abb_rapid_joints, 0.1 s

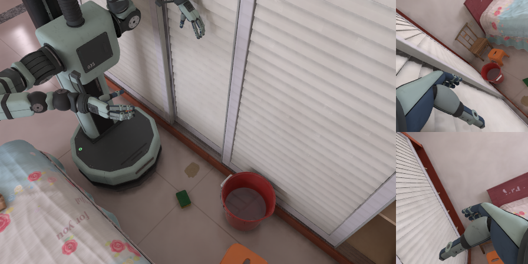R joints 142 74 48 140 7 27 6, 470 -118 1044, 35 92 -17, 93 -33 15, 81, tips 13 -10 103, 18 89 104, 3 90 105, -11 90 102. L joints 169 -22 -72 138 -60 -25 -27, 329 333 977, 0 0 -100, -100 0 0, 81, tips 13 10 103, 18 -89 104, 3 -89 105, -11 -90 102. Torso joints 564. Camera 1092 -464 1828, -39 42 -82, 74 67 0
T_ROB_R: MoveAbsJ [142.3,74.0,48.5,140.0,7.1,26.8,5.7], vmax, fine, tool0;
T_ROB_R: g_MoveTo 80.6;
T_ROB_R: Set_thumb [12.5,-10.3,103.3];
T_ROB_R: Set_index [17.8,89.0,104.3];
T_ROB_R: Set_middle [3.3,89.6,105.3];
T_ROB_R: Set_ring [-10.6,89.9,102.2];
T_ROB_L: MoveAbsJ [169.0,-21.9,-72.2,138.3,-59.7,-24.9,-27.0], vmax, fine, tool0;
T_ROB_L: g_MoveTo 80.6;
T_ROB_L: Set_thumb [12.6,10.3,103.3];
T_ROB_L: Set_index [17.8,-89.0,104.3];
T_ROB_L: Set_middle [3.3,-89.5,105.3];
T_ROB_L: Set_ring [-10.6,-90.1,102.1];
Set_torso [564.5];

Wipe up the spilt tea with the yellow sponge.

T_ROB_R: MoveAbsJ [143.2,73.8,49.0,139.7,8.4,26.4,7.0], vmax, fine, tool0;
T_ROB_L: MoveAbsJ [169.6,-22.2,-72.2,137.6,-59.9,-25.8,-26.2], vmax, fine, tool0;
Set_torso [539.9];
